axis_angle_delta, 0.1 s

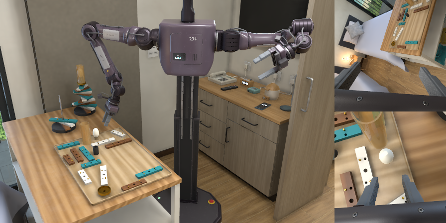R 111 -470 104, 20 -37 -91, -88 -48 0, 44. L 387 332 537, 20 -84 -50, -55 33 -77, 110. Base. Camera 1786 100 951, -91 -11 -41, -12 99 0

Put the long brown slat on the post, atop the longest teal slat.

right position: 1.7 4.6 -1.6; rotation: -0.02 -0.08 1.00 5.2
left position: 0.0 0.0 0.0
base: 0.0 0.0 0.0
